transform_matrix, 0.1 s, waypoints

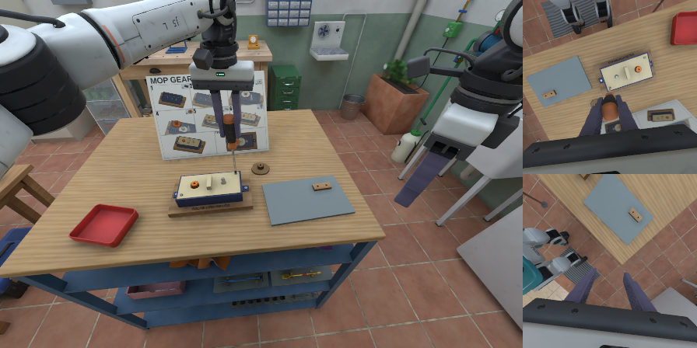R 409 -270 1089, 0 0 -100, 72 -70 0, 64. L 605 101 1080, 0 0 -100, 2 100 0, 29. Camera 151 3 1370, 71 2 -70, 3 -100 0
right matrix: 0.697 0.717 0.000 0.409 0.717 -0.697 -0.002 -0.270 -0.002 0.002 -1.000 1.089; gripper: 0.064
left matrix: -1.000 0.018 0.003 0.605 0.018 1.000 0.001 0.101 -0.003 0.001 -1.000 1.080; gripper: 0.029

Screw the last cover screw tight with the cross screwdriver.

right matrix: 0.701 0.713 0.000 0.410 0.713 -0.701 -0.002 -0.270 -0.002 0.001 -1.000 1.089
left matrix: -0.728 0.686 0.004 0.606 0.686 0.728 -0.002 0.101 -0.005 0.001 -1.000 1.077; gripper: 0.000
